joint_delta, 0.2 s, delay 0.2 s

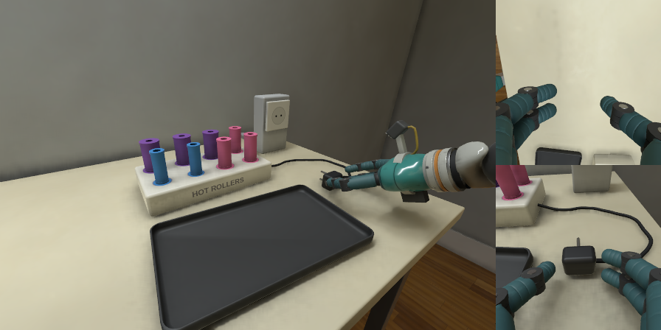R joints 34 101 -79 130 -45 -50 -134, 401 -426 834, 89 0 -46, 0 -100 0, 48, tips 0 -33 145, 12 32 146, -12 32 146. L joints 79 72 -41 107 -85 106 53, 454 268 1020, 0 -2 -100, 100 0 0, 46, tips 0 32 146, 12 -31 147, -12 -31 147. Torso joints 457. Base. Head -33 24. Camera 184 -50 1036, 77 -50 -41, -55 -84 0

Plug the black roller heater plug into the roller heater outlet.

R507484504483509508492502t500499500i500501500m500500500 L500500500500500500500501t500500500i500500500m500500500 B500500500
